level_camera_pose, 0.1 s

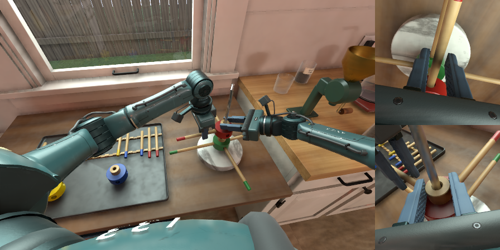R 137 436 446, -84 34 43, 46 0 89, 30. L 57 463 422, 12 99 5, -30 -1 95, 22. Base. Head 21 45. Camera 610, 0 71 71, 100 0 0
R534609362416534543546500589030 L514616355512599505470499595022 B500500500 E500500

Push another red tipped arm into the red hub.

R534609361417534545547500588020 L512611355512599505467499594022 E499500
